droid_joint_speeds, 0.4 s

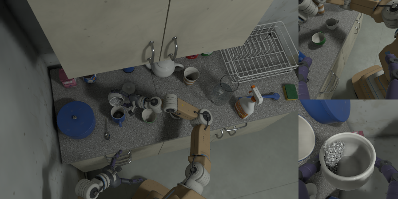R joints 56 69 -26 103 -53 -18 102, 580 -422 169, 90 19 -39, 42 -12 90, 80, tips 0 -50 146, 0 47 147. L joints 141 -2 -120 67 24 63 -132, 316 -143 330, -30 -70 -64, -93 38 3, 126, tips 0 75 146, 0 -74 147. Torso joints 402. Camera 216 -25 1554, 14 -32 -94, -85 -52 5

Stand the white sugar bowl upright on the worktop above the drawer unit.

[0.39, -0.22, -0.02, -0.59, -0.51, 0.33, 0.32, 0.48, 0.000, 0.000, 0.000, 0.000, 0.000, 0.000, 0.00, 0.00, 0.00, 0.00, 0.00, 0.00, 0.00, 0.00, 0.000, 0.000, 0.000, 0.000, 0.000, 0.000, 0.000]
